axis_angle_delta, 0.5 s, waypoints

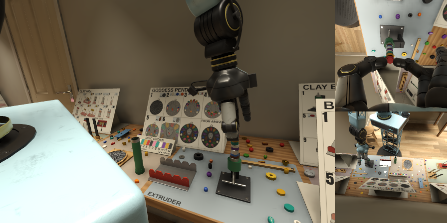R 531 42 957, 11 -12 -99, 90 43 5, 12, tips 0 -21 158, 30 110 168, 0 14 160, -30 110 167. Camera 153 -163 1141, 59 77 -26, 78 -62 -8

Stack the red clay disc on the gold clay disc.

position: 0.0 0.1 -0.5; rotation: -0.47 0.20 0.86 0.3; gripper: 0.0; thumb: 0.0 0.2 -0.1; index: 0.0 0.1 0.0; middle: 0.0 -0.4 -0.1; ring: 0.0 0.0 0.0
